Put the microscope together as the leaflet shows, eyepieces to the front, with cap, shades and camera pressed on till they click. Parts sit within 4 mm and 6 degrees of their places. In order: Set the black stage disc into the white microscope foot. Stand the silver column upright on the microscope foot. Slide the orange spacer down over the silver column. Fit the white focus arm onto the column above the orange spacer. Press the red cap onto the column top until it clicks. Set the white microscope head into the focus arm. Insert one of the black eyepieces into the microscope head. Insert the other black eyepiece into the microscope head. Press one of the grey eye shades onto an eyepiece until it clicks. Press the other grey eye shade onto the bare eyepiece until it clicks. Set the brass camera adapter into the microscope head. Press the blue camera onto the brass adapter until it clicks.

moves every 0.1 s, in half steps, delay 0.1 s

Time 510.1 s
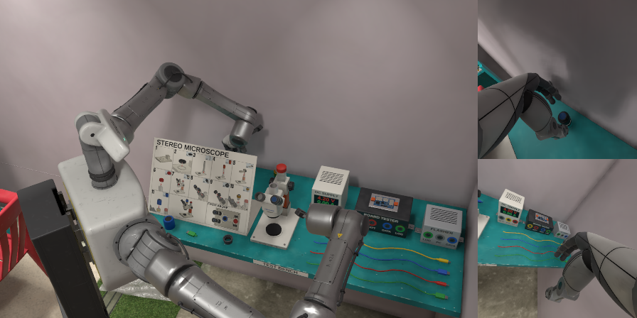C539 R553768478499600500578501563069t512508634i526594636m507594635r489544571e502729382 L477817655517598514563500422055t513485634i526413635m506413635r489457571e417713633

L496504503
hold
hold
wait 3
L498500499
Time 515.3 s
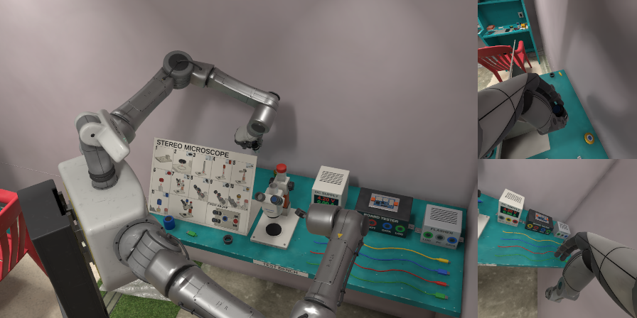C539 R553768478499600500578501563069t512508634i526594636m507594635r489544571e502729382 L494778622531587538593480470022t515470634i526432635m506431635r488453560e429697622

L522438435506468485500t500485496
L516448430506470485500t499485496
L510460424504470484500t499485496
L503472420504470484500t499485496e546484445
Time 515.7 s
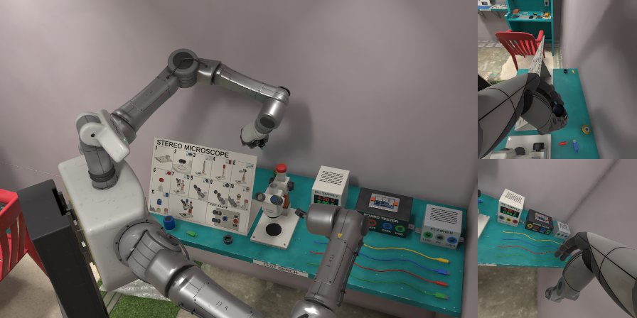C539 R553768478499600500578501563069t512508634i526594636m507594635r489544571e502729382 L499765607530582548595471491022t515470634i526432635m506431635r488453560e435692615

L497484415506470485500t499485496e548478437
L490494410504468484500t499485496e548490442
L486504405504468484500t499485496
L482512403503470486500t499485496
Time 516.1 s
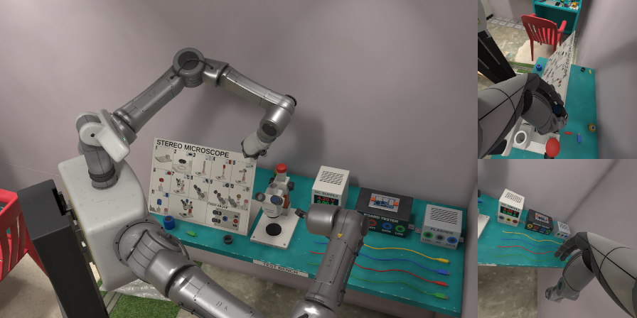C539 R553768478499600500578501563069t512508634i526594636m507594635r489544571e502729382 L498762588526577559590459513022t515470634i526432635m506431635r488453560e442687605

L481514402503470486500t499485496
R496498503 L479514401504468484500t499485496
L482514400504468484500t499485496
L482514400504470484500t498485496
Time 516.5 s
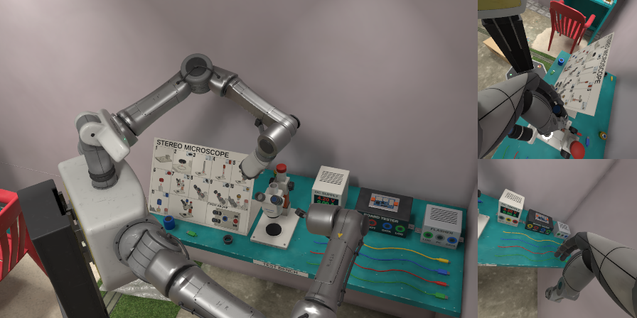C539 R553768479499600500578501563069t512508634i526594636m507594635r489544571e503729382 L495765567520571567580448531022t515470634i526432635m506431635r488453560e449687596

L481516402503470486500t498485496
L482516412503472486500t498485496
L487518428502476488500t498485496
L493522461500484491500t498485496
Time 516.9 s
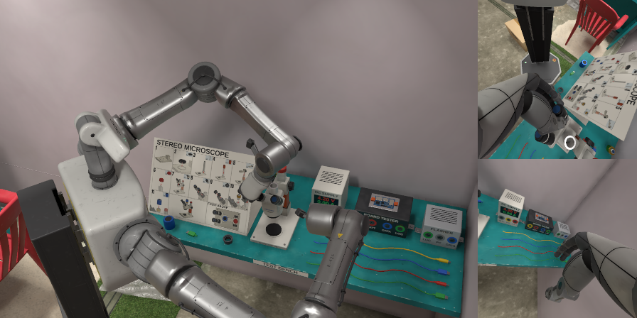C539 R553768478499600500578501563069t512508634i526594636m507594635r489544571e503729382 L492768546512567573566439545022t515470634i526432635m506431635r488453560e456689584

L499526493498492495500t498485496
L501524512499496497500t498485496
L500518513t497490497i499505499m500506498
L500510509t497490497
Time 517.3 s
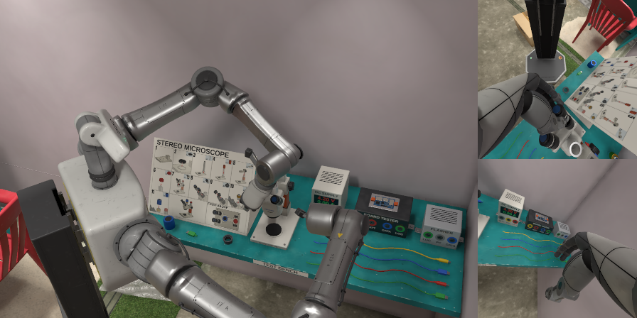C539 R553768479499600500578501563069t512508634i526594636m507594635r489544571e503729382 L492773544509567574561437549022t515470634i526432635m506431635r488453560e458691581

L499506506t497490497
Lt497490498
Lt497489498
Lt497489497
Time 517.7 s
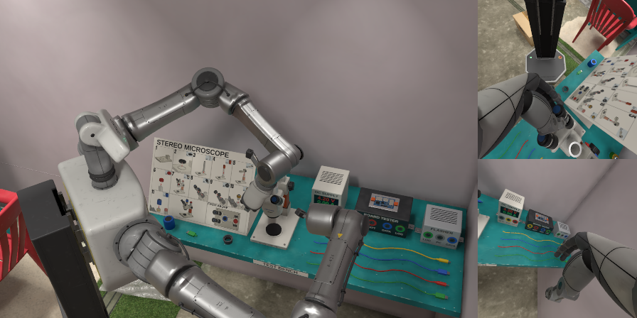C539 R553768478499600500578501563069t512508634i526594636m507594635r489544571e503729382 L492774545510567574561437549023t515471634i526433635m506431635r488453560e458692582

Lt497489497i500504499
Lt497489497
Lt497489497
Lt496489497
L496502503t496490497
L496506503502498501500t496490497
